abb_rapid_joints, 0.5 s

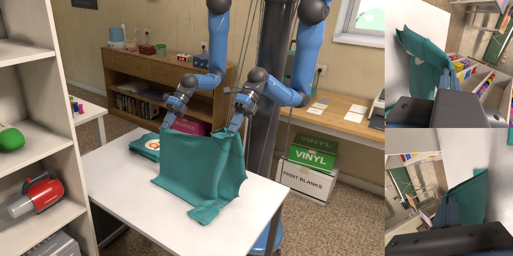R joints -11 -10 118 -7 -62 -80, 525 -156 248, 73 2 -68, -68 -2 -73, 4. L joints -16 -9 132 -13 -78 105, 500 146 328, 73 2 -68, 68 2 73, 3. Torso joints 836. Base. Camera 1320 591 823, -70 -54 -47, -61 79 2
T_ROB_R: MoveAbsJ [-10.9,-10.1,118.2,-7.5,-61.5,-80.2], vmax, fine, tool0;
T_ROB_R: g_MoveTo 3.8;
T_ROB_L: MoveAbsJ [-16.1,-8.7,132.3,-13.3,-78.1,105.2], vmax, fine, tool0;
T_ROB_L: g_MoveTo 3.4;
Set_torso [836.0];
Set_base [0.0,0.0,0.0];

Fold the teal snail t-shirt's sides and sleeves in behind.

T_ROB_R: MoveAbsJ [-11.2,-9.9,118.1,-7.8,-61.7,-79.9], vmax, fine, tool0;
T_ROB_R: g_MoveTo 0.1;
T_ROB_L: MoveAbsJ [-16.0,-8.8,132.3,-13.2,-78.0,105.1], vmax, fine, tool0;
T_ROB_L: g_MoveTo 0.0;
Set_base [0.1,-0.1,0.0];
